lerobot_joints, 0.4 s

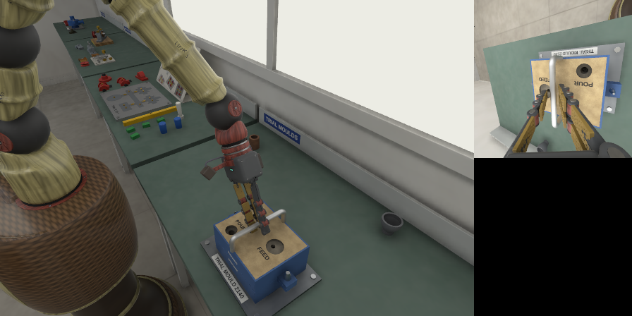R joints 57 22 12 112 -56 26 12, 269 -553 996, -15 -44 -89, 30 83 -46, 25. Torso joints 266. Camera -99 -801 1524, 62 51 -60, 61 -79 -5
{"j1.pos": 57.0, "j2.pos": 22.1, "j3.pos": 12.4, "j4.pos": 111.8, "j5.pos": -55.7, "j6.pos": 26.1, "j7.pos": 11.7, "grip.pos": 19, "t1.pos": 265.7}

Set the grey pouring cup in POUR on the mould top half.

{"j1.pos": 54.7, "j2.pos": 20.1, "j3.pos": 6.8, "j4.pos": 111.9, "j5.pos": -45.2, "j6.pos": 30.3, "j7.pos": -8.9, "grip.pos": 49, "t1.pos": 265.7}
